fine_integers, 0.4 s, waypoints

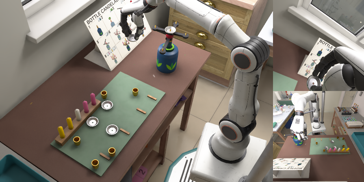R 617 -203 1064, 0 3 -100, 94 -34 -1, 28, tips 20 40 177, 34 86 178, 9 92 179, -14 61 79, -31 60 72. Camera 187 834 1934, 24 -62 -75, -93 -37 1
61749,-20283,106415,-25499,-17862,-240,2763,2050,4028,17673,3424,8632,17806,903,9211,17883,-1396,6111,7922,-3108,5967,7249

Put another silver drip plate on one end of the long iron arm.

53963,-34630,108694,-25876,-17222,-175,1294,2259,5439,17305,3303,8059,17625,874,8343,17576,-1417,6155,7883,-3055,5959,7257
